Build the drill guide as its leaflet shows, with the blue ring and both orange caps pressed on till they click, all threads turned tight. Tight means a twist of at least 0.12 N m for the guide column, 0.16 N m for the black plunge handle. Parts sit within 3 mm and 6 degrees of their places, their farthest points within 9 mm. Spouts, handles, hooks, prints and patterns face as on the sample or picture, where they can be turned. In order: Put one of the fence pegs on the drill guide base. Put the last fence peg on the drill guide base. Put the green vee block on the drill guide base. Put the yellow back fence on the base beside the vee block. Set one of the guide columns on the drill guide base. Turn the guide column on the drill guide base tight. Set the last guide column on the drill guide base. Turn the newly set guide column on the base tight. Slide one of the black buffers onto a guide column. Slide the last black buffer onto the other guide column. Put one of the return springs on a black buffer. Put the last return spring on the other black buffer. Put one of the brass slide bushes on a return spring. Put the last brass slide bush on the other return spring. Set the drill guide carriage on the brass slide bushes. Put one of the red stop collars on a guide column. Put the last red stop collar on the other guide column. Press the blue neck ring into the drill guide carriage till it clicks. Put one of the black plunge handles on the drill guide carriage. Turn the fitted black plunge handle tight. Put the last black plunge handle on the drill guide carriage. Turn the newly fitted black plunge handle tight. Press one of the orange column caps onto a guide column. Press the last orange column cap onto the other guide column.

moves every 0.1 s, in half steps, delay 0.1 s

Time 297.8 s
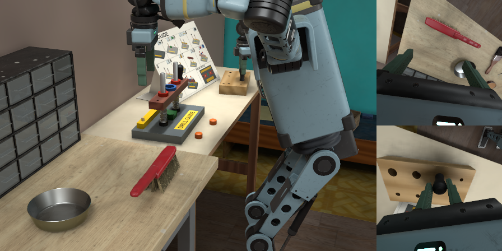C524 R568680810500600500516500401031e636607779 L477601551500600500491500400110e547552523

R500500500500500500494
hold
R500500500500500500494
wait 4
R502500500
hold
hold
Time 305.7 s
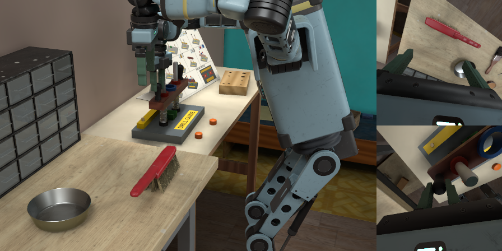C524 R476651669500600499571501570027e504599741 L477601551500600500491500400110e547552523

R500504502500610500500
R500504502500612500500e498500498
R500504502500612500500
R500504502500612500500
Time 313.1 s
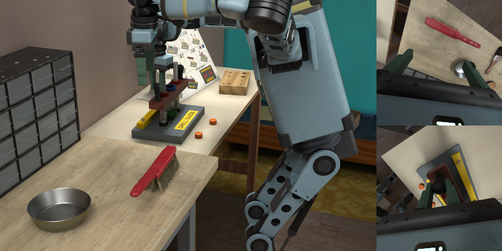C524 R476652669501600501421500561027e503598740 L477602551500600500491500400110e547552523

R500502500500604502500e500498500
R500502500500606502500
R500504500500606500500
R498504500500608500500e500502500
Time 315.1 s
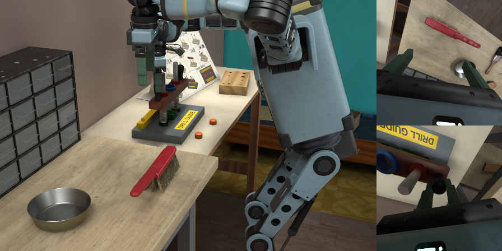C524 R476652669500600500503500400027e503601740 L477602551500600500491500400110e547552523

R502506500500606498500
R502506500500608500500e500504500
R502506500500606500500
R502506500500606500500
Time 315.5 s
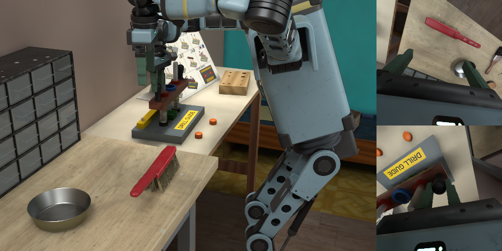C524 R476652669500600501438501421027e503601740 L477601551500600500491500400110e547552523

R500506500500606500500e500506502
R500506500500602500500
R500506500500582500500
R500506500500554500510
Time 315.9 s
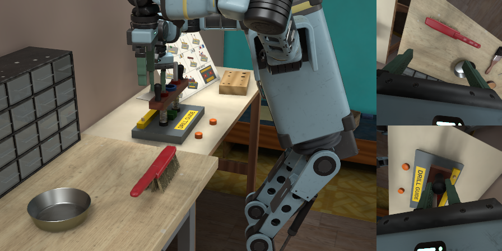C524 R476652669500600501401500487027e503602740 L477602551500600500491500400110e547552523

R500506500500528500500
hold
hold
hold
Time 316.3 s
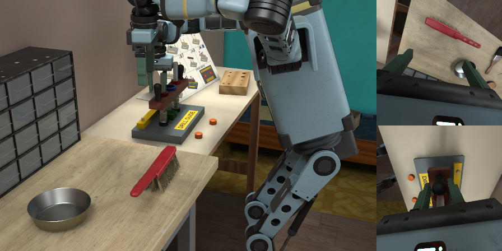C524 R476653669501600501401501513037e503603740 L477601551500600500491500400110e547552523

hold
R500498500500468500500
R500498500500436500500e500492502
R500498500498414500500
R500500500500400500500
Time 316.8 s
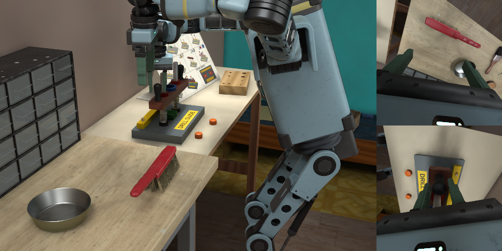C524 R476652669500600501401500490037e503603740 L477601551500600500491500400110e547552523

R502502500500394500500e500494500
R500500500500394500500
R500498500500394498500
R500500500500394498500
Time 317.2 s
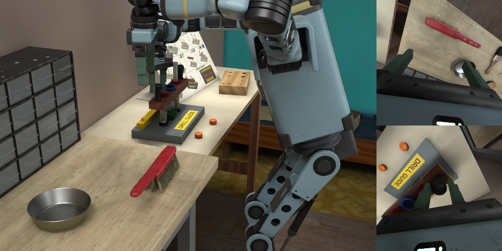C524 R476652669500600500435500424037e504601740 L477601551500600500491500400110e547552523

R500500500500392500500e500492500
R500500500500392500500
R500500500500392500500
R500500500500394500500
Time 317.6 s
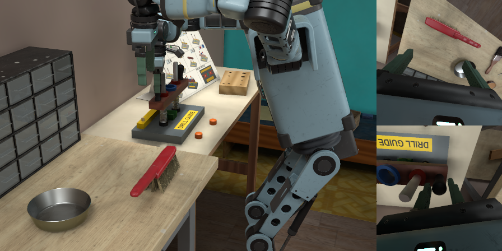C524 R476652669501600500509500400037e504601740 L477601551500600500491500400110e547552523

R500498500500394500500e500492502
R500498500500394500500
R500498500500394500500
R500500500500392500500
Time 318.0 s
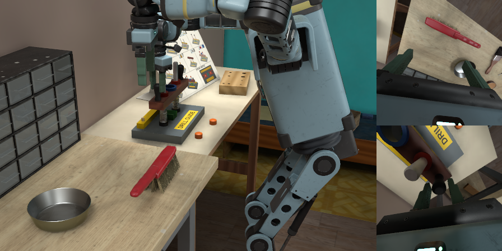C524 R476652669500600500577500436037e503600740 L477601551500600500491500400110e547552523

R500500500500392500500e500494500
R500500500500394500500
R500500500500394500500
R500502500500394500500
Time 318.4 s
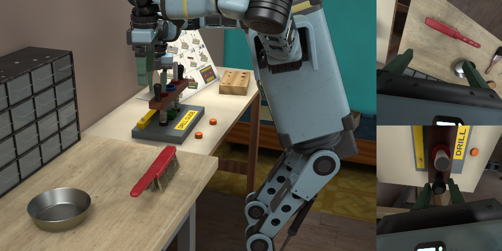C524 R476652669500600500598500520037e503600740 L477601551500600500491500400110e547552523

R500500500500394500500e500494502
R500500500500392500500
R500500500500394500500
R500500500500394500500
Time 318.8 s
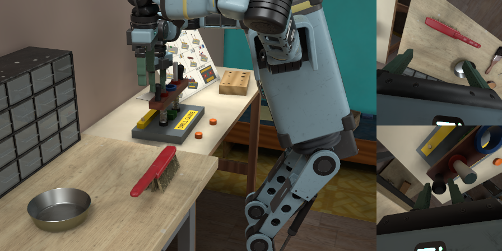C524 R476652669500600500555499584037e503599740 L477602551500600500491500400110e547552523

R500500500500392500500e500494502
R500500500500392500500
R500500500500394500500
R500500500500394500500
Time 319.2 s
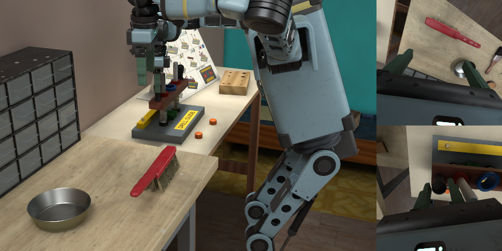C524 R476652669500600500488500599037e503599740 L477602551500600500491500400110e547552523

R500500500500394500500e500494502
R500500500500398500500
R500500500500420500500
R500500500500446500500
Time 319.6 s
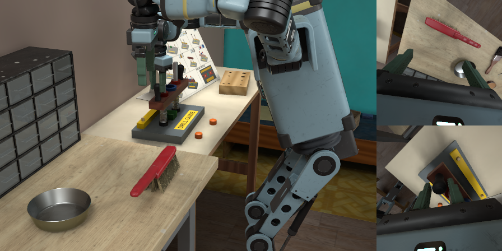C524 R476652669500600500417500556037e503598740 L477601551500600500491500400110e547552523

R500500500500474500500
R500500500500492500500
hold
R500500500500500500463
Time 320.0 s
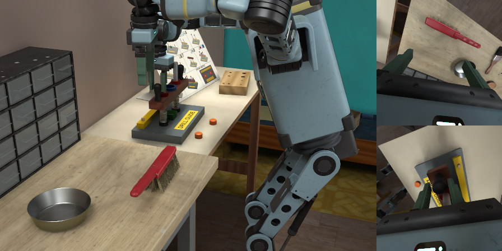C524 R476652669500600501409500541037e503598740 L477601551500600500491500400110e547552523

hold
hold
hold
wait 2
R500500500500532500500
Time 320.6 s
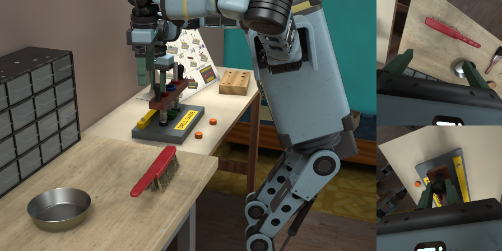C524 R476652669500600500409500541027e503598740 L477601551500600500491500400110e547552523

R500500500500564500500e500498500
R500502500500586500500
R500502500500598500500
R500502500500606500500e500500500
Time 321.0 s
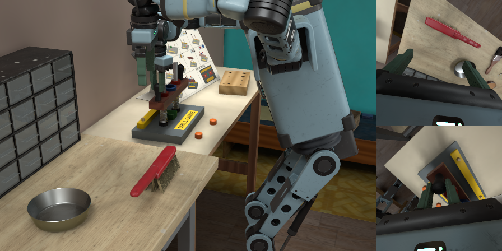C524 R476652669500600500432500573027e503598740 L477601551500600500491500400110e547552523

R500502500500608500500
R500502500500606500500
R500504500500606500500
R500504500500606500500e500500500
